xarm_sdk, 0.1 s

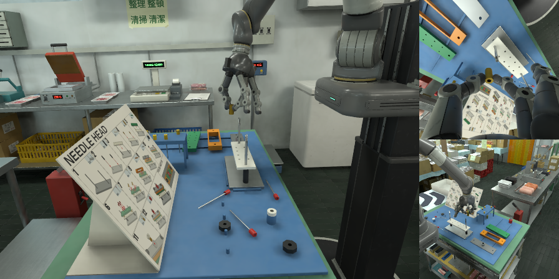R 466 -38 237, 19 17 -97, -68 74 0, 12, tips 0 -19 176, 30 96 176, 0 16 178, -30 95 176. Base. Camera 541 902 458, 1 -94 -35, -100 0 -3
arm.set_servo_cartesian([466.4, -37.8, 237.1, -179.8, 14.4, -137.3])
arm.set_gripper_position(65)
arm.move_thumb(0.0, -18.7, 175.6)
arm.move_index(30.3, 95.8, 176.2)
arm.move_middle(0.0, 16.3, 178.0)
arm.move_ring(-30.3, 94.6, 176.1)
base.move(0.0, 0.0, 0.0)

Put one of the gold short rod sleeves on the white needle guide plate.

arm.set_servo_cartesian([448.3, -31.7, 236.8, -180.2, 13.9, -135.2])
arm.set_gripper_position(3)
arm.move_thumb(0.0, -11.0, 172.8)
arm.move_index(30.3, 95.4, 176.4)
arm.move_middle(0.0, 3.6, 173.1)
arm.move_ring(-30.3, 94.2, 176.2)
